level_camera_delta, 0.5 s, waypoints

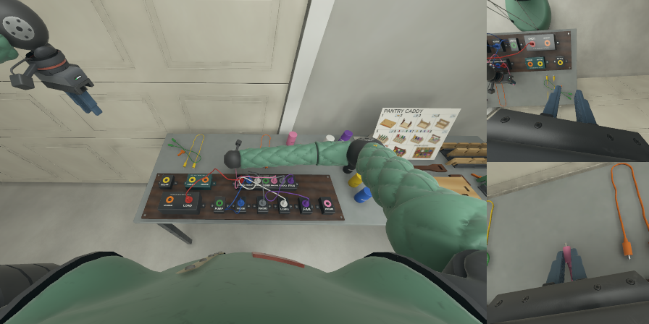R -40 760 560, 0 80 59, 100 0 0, 13. L -463 321 426, 0 100 0, -96 0 28, 27. Base. Head 0 54. Camera 818, 0 81 58, 100 0 0

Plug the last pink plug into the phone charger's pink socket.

R545317486464500500487 L500500500 B500500500 E500500
